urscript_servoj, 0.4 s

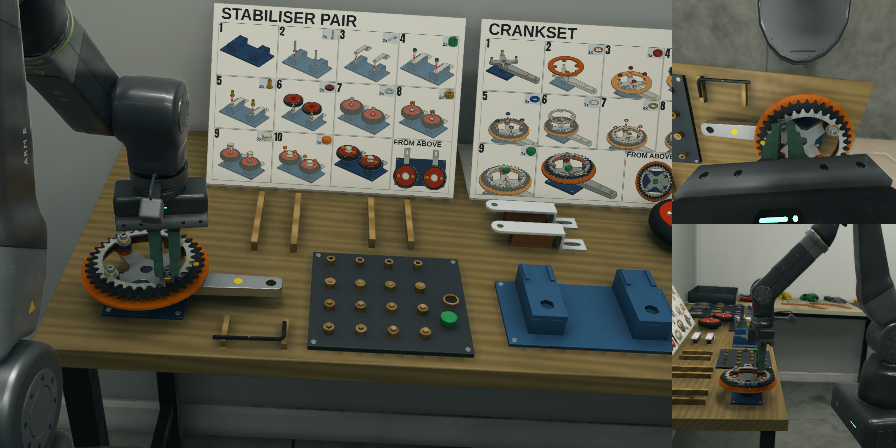R joints 11 28 110 0 42 165, 404 -131 80, 0 0 -100, -7 100 0, 9. Torso joints 478. Base. Camera -441 -231 737, 81 -11 -57, -10 -99 5
servoj([0.1894, 0.4857, 1.9200, 0.0067, 0.7330, 2.8802])
rq_move(235)
set_torso([0.478])
set_base([0.000, 0.000, 0.0000])

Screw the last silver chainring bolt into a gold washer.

servoj([0.1907, 0.4867, 1.9201, 0.0069, 0.7326, 2.8792])
rq_move(199)
